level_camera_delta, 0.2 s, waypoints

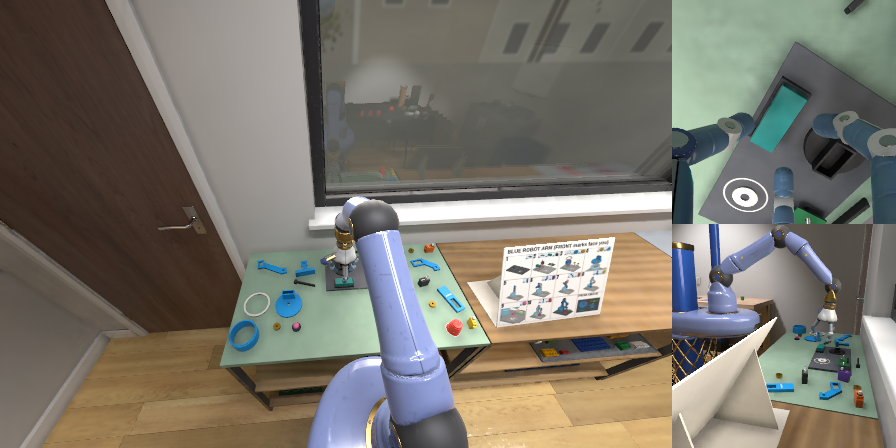R 31 749 546, 0 100 -9, -8 9 99, 55, tips 0 -36 147, 30 18 146, -31 18 147. Base. Camera 1623, 0 66 75, 100 0 0

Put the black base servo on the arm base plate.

R560490500501544495471t500516500i487492501m514492500 B500500500
